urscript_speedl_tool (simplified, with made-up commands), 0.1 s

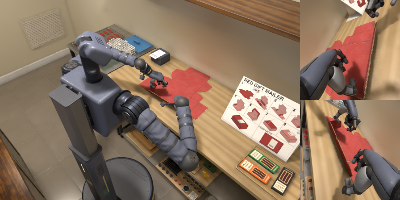R 113 1086 1017, 0 99 13, 1 -13 99, 29, tips 16 17 107, 16 78 107, 6 44 75, -10 40 66, -21 39 59. L 9 1092 1227, 6 100 1, -100 6 7, 29, tips 16 -17 107, 16 -78 107, 6 -43 74, -10 -40 66, -22 -39 59. Base. Camera 1975, -3 70 71, 100 5 0

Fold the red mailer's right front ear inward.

right: speedl(in_tool([-0.002, -0.108, 0.041, -0.04, -0.06, 0.57]), a=5)
right: rq_move(178)
right: set_thumb([0.000, 0.000, 0.000])
right: set_index([0.000, 0.000, 0.000])
right: set_middle([0.000, 0.000, 0.000])
right: set_ring([0.000, 0.000, 0.000])
right: set_little([0.000, 0.000, 0.000])
left: speedl(in_tool([0.006, -0.035, 0.008, -0.05, 0.00, 0.70]), a=5)
left: rq_move(179)
left: set_thumb([0.000, 0.000, 0.000])
left: set_index([0.000, 0.000, 0.000])
left: set_middle([0.000, 0.000, 0.000])
left: set_ring([0.000, 0.000, 0.000])
left: set_little([0.000, 0.000, 0.000])
set_base([0.000, 0.000, 0.00])
